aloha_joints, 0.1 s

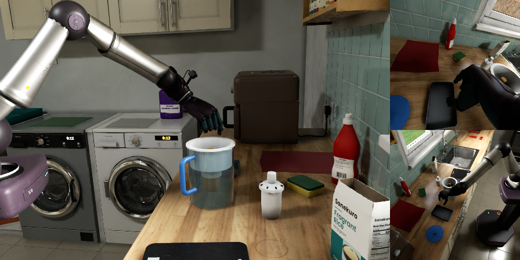R joints -22 41 13 80 119 -46 -59, 662 255 157, 26 25 -93, 71 -70 1, 25, tips 15 19 124, 15 75 125, 6 44 74, -10 40 66, -21 39 60. Torso joints 747. Base. Camera 488 -849 438, 10 97 -24, 99 -11 -4
[-0.385, 0.714, 0.234, 1.390, 2.080, -0.811, -1.036, 0.26, 0.015, 0.019, 0.124, 0.015, 0.075, 0.125, 0.006, 0.044, 0.074, -0.010, 0.040, 0.066, -0.021, 0.039, 0.060, 0.747, 0.000, 0.000, 0.000]

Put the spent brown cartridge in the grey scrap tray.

[-0.245, 0.601, 0.283, 1.466, 2.156, -0.848, -1.258, 0.27, 0.015, 0.019, 0.124, 0.015, 0.075, 0.125, 0.006, 0.044, 0.075, -0.010, 0.040, 0.066, -0.021, 0.039, 0.060, 0.747, 0.000, 0.000, 0.000]
